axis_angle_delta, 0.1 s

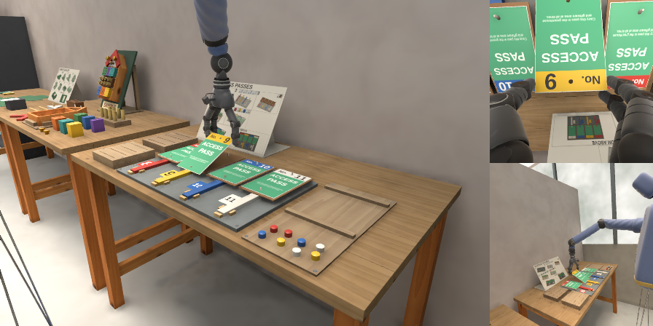R 868 -129 100, -2 1 -100, 2 100 1, 120, tips 0 -75 176, 15 71 178, -15 64 178. Base. Camera 112 -1089 444, 63 70 -35, 74 -67 -1

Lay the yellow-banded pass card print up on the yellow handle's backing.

position: 1.9 0.2 -3.2; rotation: -0.51 0.86 0.07 0.3; gripper: 10.5; thumb: 0.0 0.3 0.0; index: 0.0 -0.5 0.1; middle: 0.0 0.0 0.0
base: 0.0 0.0 0.0
